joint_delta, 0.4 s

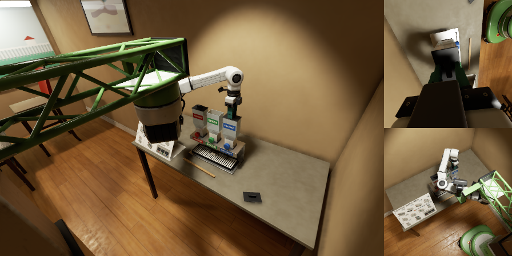R joints -46 85 81 92 -85 -100 44, 824 -8 388, 0 0 -100, -100 -1 0, 34. Torso joints 590. Base. Camera 31 -394 890, 62 55 -55, 62 -78 -8

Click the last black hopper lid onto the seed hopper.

R504515483498486483497500 B500500500
